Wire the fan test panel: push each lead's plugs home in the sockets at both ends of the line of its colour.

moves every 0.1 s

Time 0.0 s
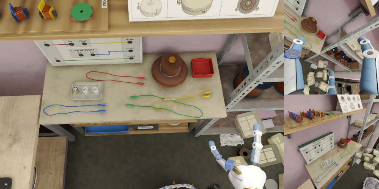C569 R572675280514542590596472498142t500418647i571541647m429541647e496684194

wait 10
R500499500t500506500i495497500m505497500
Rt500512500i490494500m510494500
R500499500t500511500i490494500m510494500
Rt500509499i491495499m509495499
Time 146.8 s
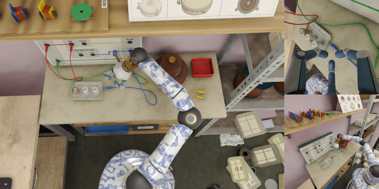C569 R462763376446584499584554501021t500481633i516509632m484510633e546728316

R483527494
R486532495
R490533497
R494529498501500501500
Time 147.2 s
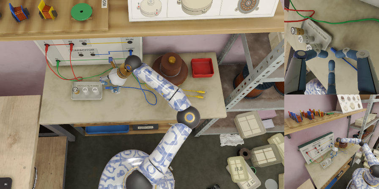C569 R456775374446584499584554501021t500481633i516509632m484510633e546733317

R497522499
R499512499
hold
hold
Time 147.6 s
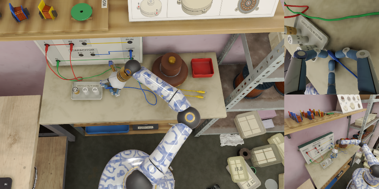C569 R455781374445584500584555502021t500481633i516509632m484510633e547736318

hold
R500501500
R500503500
R500505500
R500505500
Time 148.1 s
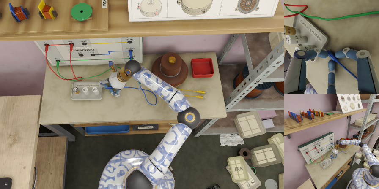C569 R455782374445584500584555502021t500481633i516509632m484509632e547736318

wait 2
Ri500502501m499502501
hold
Rm499503501
hold
Rm499503502
Ri500502501
Rt500505500i496499501m504499501
R499504500
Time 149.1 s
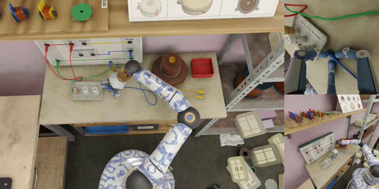C569 R455782374446584499584554502021t500481633i516509632m484508632e547736318

Rt500505500i496498500m504499500
Rt500499500i495498500m505499500
Rt500500499i498500499m502500499
R500504501t500503498i496498497m504498497
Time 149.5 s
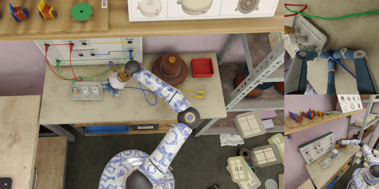C569 R455783374445584500584555502012t500485632i512506633m487505632e547736318

Rm504499497
hold
Rt500501501i496499498m505500498
R501498500
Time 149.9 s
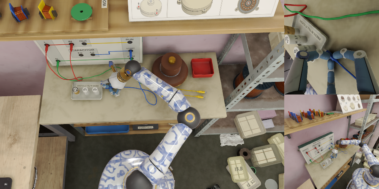C569 R455783374445584499584555502010t500487630i512506632m487505632e547736318

R505486500
R509473501500502500500i495499497m505499497
R511464502501505501500t500501499i494498496m506498496
R509466503501510502500t500502499m507498496
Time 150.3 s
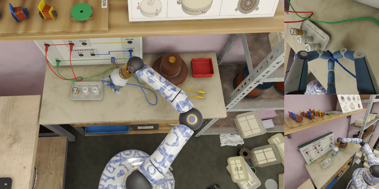C569 R458771375445583503583555498010t500488631i512506632m488506632e548732315

R504474503502515503500i493498495m507497495
R501482503503518504500i492498495m508497495
R498486503503519504500t500502499i491497494m509497494
R497487503503519503500m510497493
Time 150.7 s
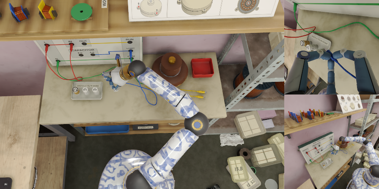C569 R459764376443580518578559482009t500489630i512505632m488505632e551724309

R495489504504519503500t500502499i489497493
R494490505505519503500i489496492m511496492e498477486
R492490506505519503500e493473487
R491491506504519502500i488497492
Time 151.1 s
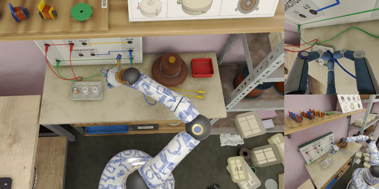C569 R456759379449576540567564463008t500490629i512505632m488505632e550714303

R491492506504519502500t500501501m512497492
R490494506505519502500
R489495506505519501500
R488496506505520500500
